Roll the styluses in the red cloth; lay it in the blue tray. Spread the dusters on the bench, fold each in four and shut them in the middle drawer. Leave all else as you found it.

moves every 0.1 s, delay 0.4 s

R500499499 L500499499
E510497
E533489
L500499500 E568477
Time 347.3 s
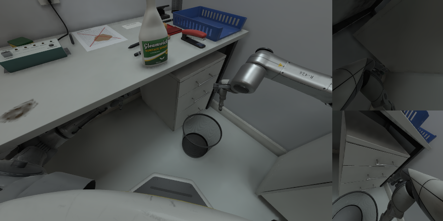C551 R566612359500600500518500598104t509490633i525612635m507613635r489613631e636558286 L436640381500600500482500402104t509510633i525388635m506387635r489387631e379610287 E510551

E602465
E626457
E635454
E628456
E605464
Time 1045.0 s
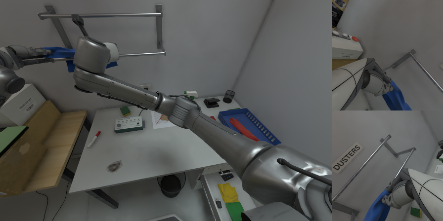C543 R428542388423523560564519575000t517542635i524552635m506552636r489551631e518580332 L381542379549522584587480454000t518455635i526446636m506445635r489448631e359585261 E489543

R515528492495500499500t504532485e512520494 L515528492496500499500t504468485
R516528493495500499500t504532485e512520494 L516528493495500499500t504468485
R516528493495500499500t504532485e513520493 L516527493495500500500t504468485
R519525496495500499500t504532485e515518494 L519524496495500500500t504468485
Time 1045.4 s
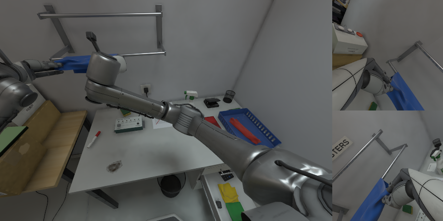C543 R434554385423527558564523573000t517542635i524552635m506552636r489551631e523589330 L386554376550527582586477455000t518455635i526446636m506445635r489448631e359590257 E489543

R522521500495500499500t504532485e517515496 L522521500495501499500t504468485
R525520503495500499500t504532485e519514497 L525520503495501499500t504468485
R526520504495500499500t504532485e520513497 L526520504495500499500t504468485
R526520503495500499500t504532485 L526520503495500499500t504468485
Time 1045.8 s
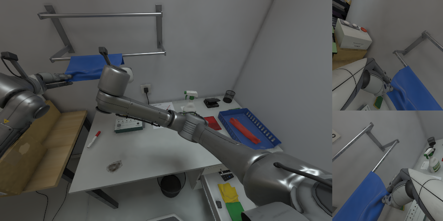C543 R440566382424532556564527572000t517542635i524553635m506552636r489551631e529598328 L392566373550531581586473457000t518455635i526446636m506445635r489448631e361596255 E489543

R526519503495500499500t504532485 L525519503495500499500t504468485
R525519503495500499500t504532485 L525519503494500499500t504468485
R525519503495500499500t504532485 L525519503494500499500t504468485
R526520504494501499500t504532485e521509496 L525520503495501500500t504468485
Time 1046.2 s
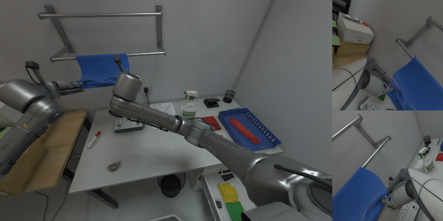C543 R449575383424537554564531570000t517542635i524553635m506552636r489551631e536604326 L401575374551536578586469459000t518455635i526445636m506445635r489448631e365600259 E489543

R526520503494500499500t504532485 L525519503495501500500t504468485
R526520503495500499500t504532485 L525519503495500499500t504468485
R525520503495500499500t504532485 L525519503495500499500t504468485e514507513
R525519504495500499500t504532485 L525520503494500499500t504468485e514506513
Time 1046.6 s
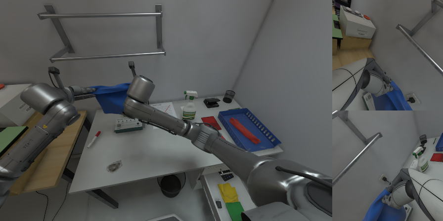C543 R459584384425541551565535568000t517542635i524553635m506552636r489551631e544610323 L411584375551541576585464462000t518455635i526445636m506446635r489448631e370603264 E489543

R525520504495500498500t504532485 L525520504494500499500t504468485e515506513
R526519504495500499500t504532485 L525520504495500499500t504468485e516507513
R525520503495500499500t504532485 L525520503495500499500t504468485e516507512
R523521503494500499500t504532485 L523521503494500499500t504468485
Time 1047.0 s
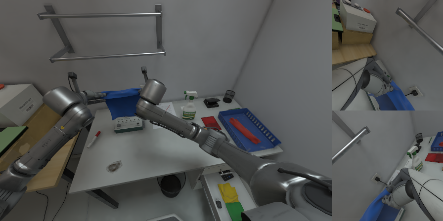C543 R469592386425546548565539565000t517542635i524553635m506552636r489551631e553614320 L420592377552546572585461464000t518455635i526445636m506446635r489448631e375607269 E489543

R522523504494500498500t504532485 L522522504494500499500t504468485
R521525505493500499500t504532485e516504494 L520524505494500499500t504468485
R520525506494501499500t504532485e516503494 L520525506494500499500t504468485
R520525506494501499500t504532485 L520525506493500499500t504468485
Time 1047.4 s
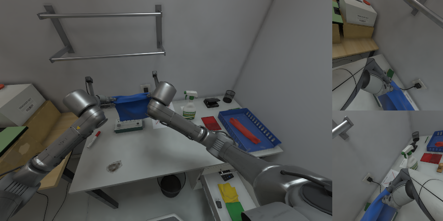C543 R478601387426550544566543562000t517542635i524553635m506552636r489551631e561618317 L430601378553550569584457467000t518455635i526445636m506446635r489448631e381610273 E489543

R519524505494500498500t504532485 L519524505493500499500t504468485
R514515503496500499500t504532485 L512515502t504468485
R506505500t504532485 Lt504468485
Rt504532485 Lt504468485
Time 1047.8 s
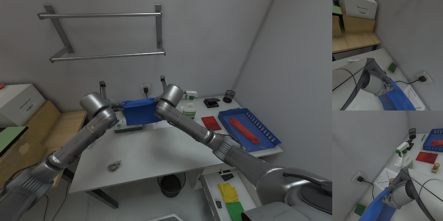C543 R487611390427555540567547558000t517542635i524553635m506552636r489551631e568620314 L438611381553555564583453471000t518455635i526445636m506446635r489448631e388613277 E489543

Rt504532485 Lt504468485
R499499499t504532485 L500499499t504468485
Rt504532485 Lt504468485
R500500500t504532485 L501500500t504468485
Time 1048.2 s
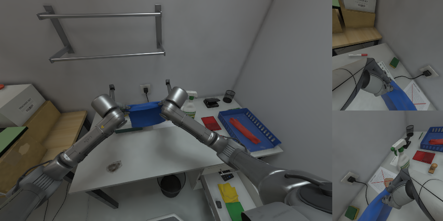C543 R492619391428558536567550555000t517542635i524553635m506552636r489551631e571621312 L443619382554558561583451474000t518455635i526445636m506446635r489448631e392615279 E489543

R500499501t504532485 L500500500t504468485
Rt504532485 Lt504468485
Rt504532485 Lt504468485
Rt504532485 Lt504468485
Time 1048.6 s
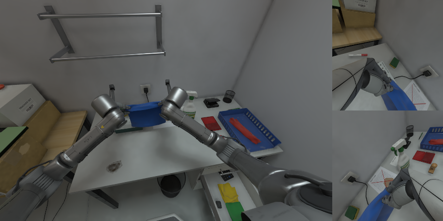C543 R492619391428559537568549555000t517542635i524553635m506552636r489551631e571622312 L444619382554558561583451474000t518455635i526445636m506446635r489448631e393615279 E489543

Rt504532485 Lt504468485
Rt504532485 Lt504468485
Rt504532485 Lt504468485
Rt504532485 Lt504468485
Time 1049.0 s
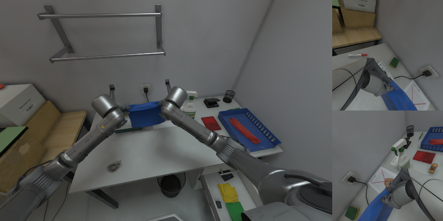C543 R492619392428559537568549555000t517542635i524553635m506552636r489551631e571621312 L443619382554558561583451474000t518455635i526445636m506446635r489448631e393615279 E489543

Rt504532485 Lt504468485
Rt504532485 Lt504468485
Rt504532485 Lt504468485
Rt504532485 Lt504468485
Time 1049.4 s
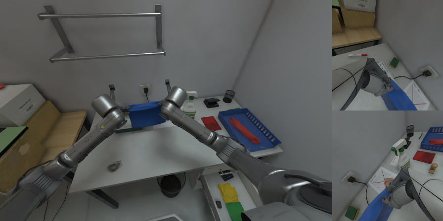C543 R492619392428559537568549555000t517542635i524553635m506552636r489551631e571621312 L443619382554558561583451474000t518455635i526445636m506446635r489448631e393615279 E489543

Rt504532485 Lt504468485
Rt504532485 Lt504468485
Rt504532485 Lt504468485
Rt504532485 Lt504468485
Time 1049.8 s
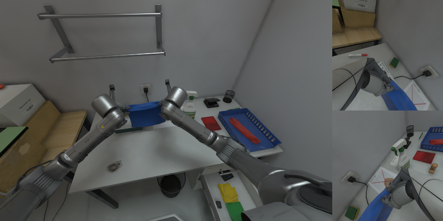C543 R492619392428559537568549555000t517542635i524553635m506552636r489551631e571621312 L443619382554558561583451474000t518455635i526445636m506446635r489448631e393615279 E489543

Rt504532485 Lt504468485
Rt504532485 Lt504468485
Rt504532485 Lt504468485
Rt504532485 Lt504468485
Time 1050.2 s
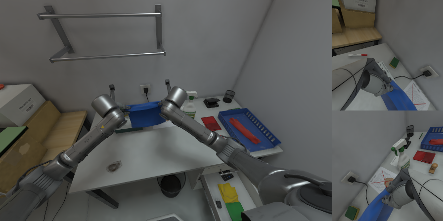C543 R492619392428559537568549555000t517542635i524553635m506552636r489551631e571621312 L443619382554558561583451474000t518455635i526445636m506446635r489448631e393615279 E489543

Rt504532485 Lt504468485
Rt504532485 Lt504468485
Rt504532485 Lt504468485
Rt504532485 Lt504468485
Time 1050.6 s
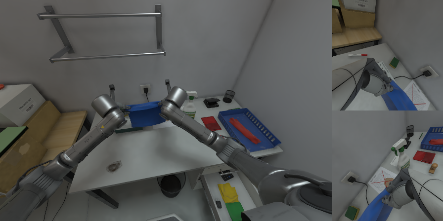C543 R492619392428559537568549555000t517542635i524553635m506552636r489551631e571621312 L443619382554558561583451474000t518455635i526445636m506446635r489448631e393615279 E489543

Rt504532485 Lt504468485
Rt504532485 Lt504468485
Rt504532485 Lt504468485
Rt504532485 Lt504468485
R500503498499500500500t504532485 L500502498499500500500t504468485
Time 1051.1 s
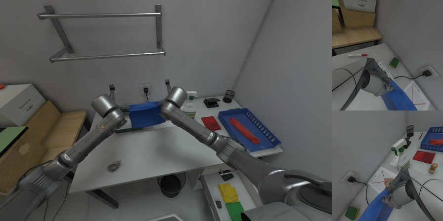C543 R492619392428559537568549555000t517542635i524553635m506552636r489551631e571621312 L443619382554558561583451474000t518455635i526445636m506446635r489448631e393615279 E489543

R500511497497500499500t504532485 L500510497497500499500t504468485e499500500
R501517496496500499500t504532485 L501516496496500499500t504468485
R501519496495500499500t504532485 L501519496495500499500t504469485
R501519495495500499500t504532485 L501519495495500499500t504469485
R502519495495500499500t504532485e501502497 L501519495495500499500t504468485
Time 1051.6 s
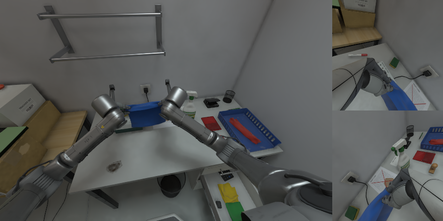C543 R492619391428559536568549555000t517542635i524553635m506552636r489551631e571621312 L443619382554559561583450474000t518455635i526445636m506446635r489448631e393615279 E489543

R502518493495500499500t504532485e503502497 L502518493495500500500t504468485
R503517488495500499500t504532485 L503518488495500500500t504468485
R503517483495500499500t504532485 L503517483495500499500t504469485
R503516481495500499500t504532485 L503516481495500499500t504469485
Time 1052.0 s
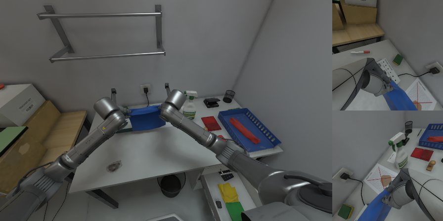C543 R492627390429562532568552551000t517542635i524553635m506552636r489551631e570623310 L444627381555561557582447477000t518455635i526445636m506446635r489448631e393616278 E489543

R503516481495500499500t504532485 L503515481495500499500t504469485m500508496e498505492
R504516482495500499500t504532485 L504517482495500499500t504468485e498505492
R504517482495500499500t504532485 L503516483495500499500t504469485
R504517482495500499500t504532485 L504517482494500499500t504469485
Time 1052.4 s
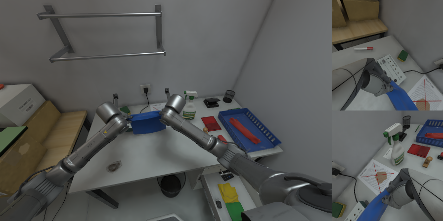C543 R493635386429565528569554548000t517542635i524553635m506552636r489551631e571625307 L444635376555565552582445481000t518455635i526445636m506446635r489448631e394619275 E489543

R504517482494500499500t504532485 L504516481494500499500t504468485
R503516482494500499500t504532485e504504492 L504516481495500499500t504468485
R503516482495499499500t504532485 L503517482495500499500t504468485
R504516482495499499500t504532485 L503517482495501499500t504469485
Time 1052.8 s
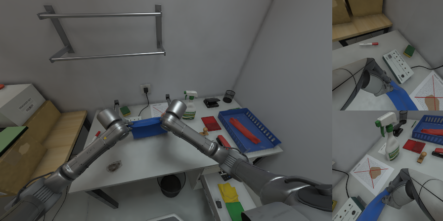C543 R494642378430568524570557544000t517542635i524553635m506552636r489551631e573629303 L446641369556567548581443485000t518455635i526445636m507446635r489448631e393621271 E489543

R504517482495500499500t504532485 L503517482495501499500t504469485
R504517481495500499500t504532485 L503516482495500499500t504469485
R503516481495500499500t504532485 L503516482494500499500t504468485e500504492
R504517482494500499500t504532485 L504516481494500499500t504468485e499504492
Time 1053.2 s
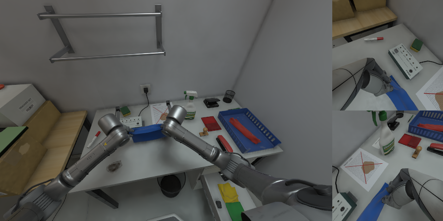C543 R496649371431570518571559539000t517542635i524553635m506552636r489551631e574631298 L447649362557570543580441490000t518454635i526445636m507446635r489448631e394625266 E489543

R503517482495500499500t504532485 L503517482495500500500t504469485e500504491
R504517482495500499500t504532485 L503517482495500500500t504469485e501506490
R504516482495500499500t504532485 L504517482495500499500t504469485e502505491
R504516482494500499500t504532485 L504516482495500499500t504468485
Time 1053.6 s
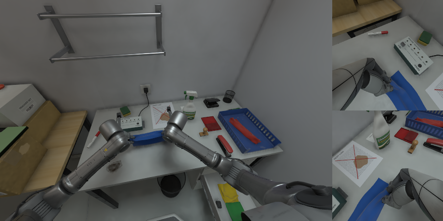C543 R497656364432572513571561535000t517542635i524553635m506552636r489551631e576634293 L449656355559572537579439493000t518454635i526445636m507446635r489448631e394627262 E489543

R503514481495500499500t504532485 L503514481495500499500t504468485
R504509480496500499500t504532485 L503509480496500499500t504469485
R505505479t504532485 L504505478497500499500t504469485
R504502478498500500500t504532485e507503490 L505503478497500500500t504469485
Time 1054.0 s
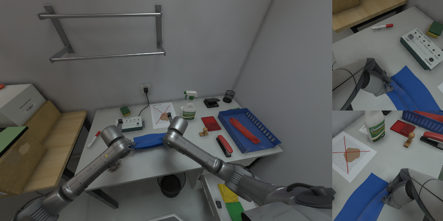C543 R499664357433574508572562531000t517542635i524553635m506552636r489551631e577637289 L450663347559574532578438498000t518455635i526445636m507446635r489448631e394629258 E489543

R504503477497500500500t504532485 L505503478497500500500t504469485
R505503478497500499500t504532485 L505503478t504469485
R504503478497499499500t504532485 L504503478498500500500t504469485e497502488
R503503479t504532485 L504503478497500499500t504469485
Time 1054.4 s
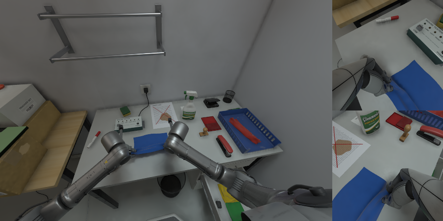C543 R500668349434575504573563527000t517542635i524553635m506552636r489551631e578639283 L451668339560575528577437501000t518454635i526445636m507446635r489448631e395632252 E489543

R504505481498500500500t504532485 L503504481t504469485
R503510486t504532485 L503509486t504469485
R502513490500500500500t504532485 L502513490t504469485
R502515492501500500500t504532485 L502515492501501500500t504469485
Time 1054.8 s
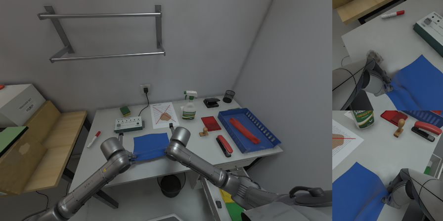C543 R502669340434575501573563525000t517542635i524553635m506552636r489551631e580640278 L453669330560575526578437503000t518454635i526445636m507446635r489448631e394634247 E489543

R502512493t504532485 L501512493t504469485
R501506495501500500500t504532485 L500506496t504469485
Rt504532485 Lt504469485
Rt504532485 Lt504469485
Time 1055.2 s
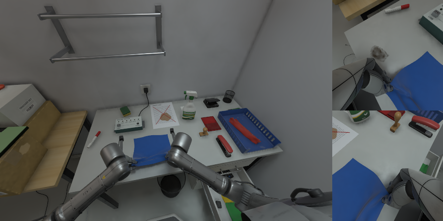C543 R503673334434576500573564524000t517542635i524553635m506552636r489551631e582642273 L454673325561575525577436505000t518454635i526445636m507446635r489448631e394635243 E489543

Rt504532485 Lt504469485
Rt504532485 Lt504469485
Rt504532485 L501499499t504469485
Rt504532485 Lt504469485
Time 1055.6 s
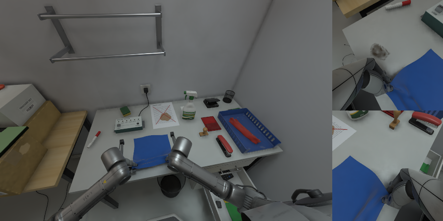C543 R503677332434576501573563525000t517542635i524553635m506552636r489551631e583642270 L454676323561575525577436504000t518454635i526445636m507446635r489448631e394635240 E489543

Rt504532485 Lt504469485
Rt504532485 Lt504469485
Rt504532485 Lt504469485
Rt504532485 Lt504469485
Rt504532485 Lt504469485
Rt504532485 Lt504469485
Rt504532485 Lt504469485
Rt504531486 Lt504469485
Rt502523490i498490495m500496496r500504501 Lt502478490i497510496m499503498r500496501
Rt500504497i500505500m501510500r500514501 Lt499498497i499497499m499492500r500489501
Rt498489499i500511499m501515500r500517500 Lt498514499i499488499m499485500r500485501
Rt498485500i500516501m501513500r500512499 Lt497516500i500484499m500487500r500483501
Rt497485501i500516500m500513500r500508499 Lt497517501i500484499m500488501r500489500
Rt499494501i500509500m500507500r500505500 Lt499507500i500492500m500494501
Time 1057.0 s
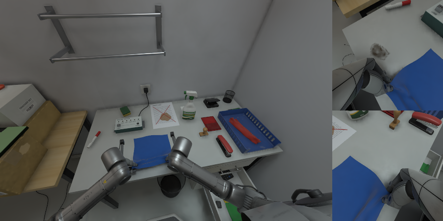C543 R503677332434576501573563525000t517543634i525554636m506553635r489554632e583642270 L454676323561575525577436504000t518455635i525445636m507446635r489446631e394636240 E489543

Lt500501500i500499501m500497501r500499499
Ri500499500 Li500501501
hold
hold
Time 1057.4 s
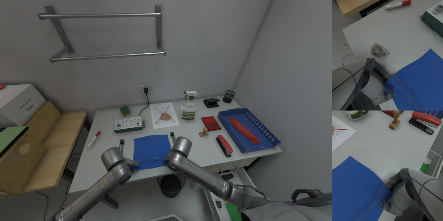C543 R503677332434576501573563525025t515529634i525571636m506570635r489570631e583642270 L454676323561575525577436504026t515471634i525428635m506429635r489428632e394636240 E489543

hold
R503499500501501493500e496498509 L498499499499498507500
R505498500502502486500 L496498498498497514500
R505497500504503483500 L495497498497497518500
R505498499504503483500 L496498498497497518500e511500523
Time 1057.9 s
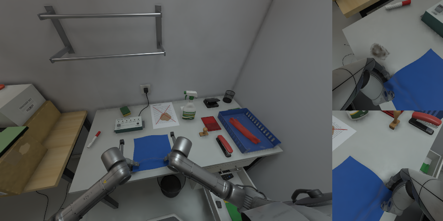C543 R503677332434576501573563525026t515529635i525571635m506572635r489572631e583642270 L454676323561575525577436504026t515471634i525428636m506428636r489428631e394636240 E489543

R504498499503503484500e487498517 L496498498497497516500e510499521
R495496500503501488500e502481546 L497498498497497513500e505496522
R498498500502501489500e523450588 L498498499498498512500e495487530
R509501501501503488500e521448582 L498499499498498513500e478465553
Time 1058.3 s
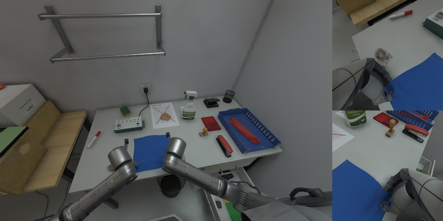C543 R505677333449586506584548525026t515529635i525571635m506572635r489572631e580642274 L452677322545586524587452508026t515471634i525428636m506428636r489428631e397636244 E489543

R514502502500503491500e509470543 L496500500498498511500e477464549
L495499499e488478527
hold
hold
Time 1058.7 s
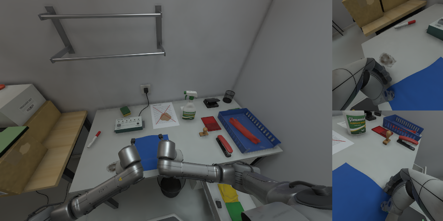C543 R506676333466593512592531524026t515529635i525571635m506572635r489572631e581634293 L450676322528593523594469512026t515471634i525428636m506428636r489428631e398634254 E489543

hold
hold
hold
R502495502500499506500t500498500i500503500m500503500r500503500 L498495502502502494500t500503500i500498500m500498500r500497500
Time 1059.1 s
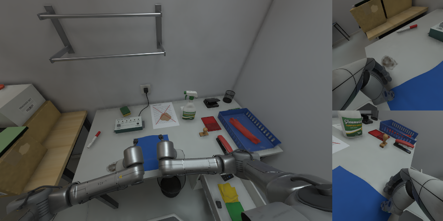C543 R509677333471595512594526522026t515529635i525571635m506572635r489572631e583626303 L449677321520595522596476514026t515471634i525428636m506428636r489428631e392624266 E489543

R505490505501497512500t499494500i500507500m500506500r500507500 L495491504505503489500t499506500i500494500m500494500r500493500
R507488507501496515500t499491499i500510500m500509500r500510500 L493489505506504486500t499509500i500491500m500491500r500490500
R506489507501496515500t499491499i500509500m500509500r500509500e529496487 L494489505507504485500t499509500i500491500m500491500r500491500e477496476
R505489507501497515500t499494500i500506500e526502479 L494489505507504485500e483501470
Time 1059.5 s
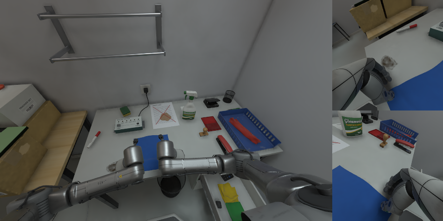C543 R508677333470595511594527523026t515529635i525571635m506572635r489572631e583626303 L449677321521595522596476514026t515471634i525428636m506428636r489428631e392624266 E489543

R505489506501497515500e523506474 L494490505507504485500e488505467
R506489507501497516500e521506472 L494490505507504485500e491506466
R506490507502496514500r500501500e518506474 L494490506506505486500e494506469
R502493507503492507500t499496500i500504500m500504500r500504500e510500489 L496493507505509494500t500503500i500497500m500497500r500497500
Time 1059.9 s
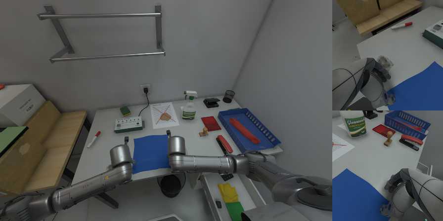C543 R510672336451587510585545527046t514520634i525582635m507582635r489583631e594624300 L447672324540587528590456506046t514480634i525418636m507418636r489417631e384622259 E489543

R498496506505487498500t499493500i500507500m500507500r500507500 L500497507504513503500t499506500i500493500m500493500r500493500
R496499506506485494500 L502498508504516508500t499507500
R495499506506485493500 L503499508504516509500
R495499505506485493500 L503498507504516509500
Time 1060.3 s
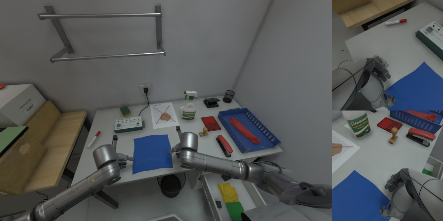C543 R511668340435575508573560533050t513518634i525584635m507584635r489584631e602626289 L446668327558575531580440496049t513482634i525417636m507417636r489416631e380624246 E489543

R495498504506484492500 L504498506503516509500
R496498504506484492500 L504498506503517509500
R495498505506484493500e498488517 L504499507503517509500e496489517
R495499505506484493500e499488516 L503499507504516509500e496488516
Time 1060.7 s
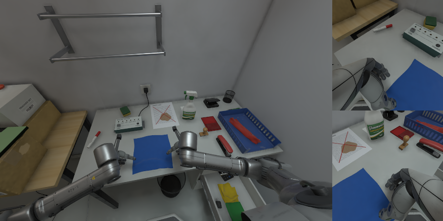C543 R509667342440580501569551552063t512511634i525590635m507590635r489591631e603623293 L446668330556580522582449475062t512489634i525410636m507410636r489409631e378621249 E489543

R495499505506484493500e498489515 L503498507504516509500
R495498504506484493500e497490514 L503498507503516509500
R495498504506485493500e497490514 L503498507503516509500
R495498504506485493500 L504498507503516509500
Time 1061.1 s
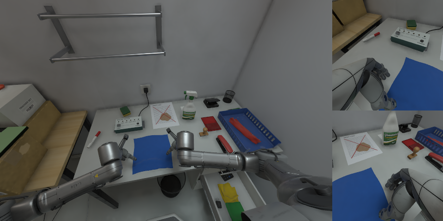C543 R508667344449586495559539570063t512511634i525590635m507591635r489591631e602619299 L448668333549586513580461454063t512489634i525410636m507410636r489409631e377618255 E489543

R495498505506485493500 L504499506503517508500
R495499504506484493500 L504498506503517508500
R495499504506484493500 L504499506503516509500
R496499504506484493500 L504499506504516509500
